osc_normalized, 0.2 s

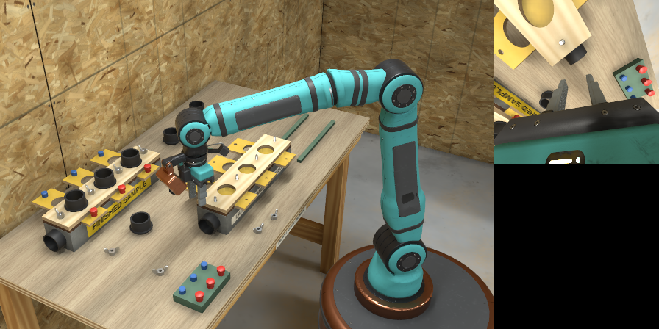R 577 385 143, 0 0 -100, -89 46 0, 36. Base. Camera -120 1549 1157, 35 -75 -56, -91 -42 -1

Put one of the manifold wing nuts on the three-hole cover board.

[0.038, 0.287, -0.084, -0.008, 0.000, -0.122, 0.34, 0.000, 0.000, 0.000]
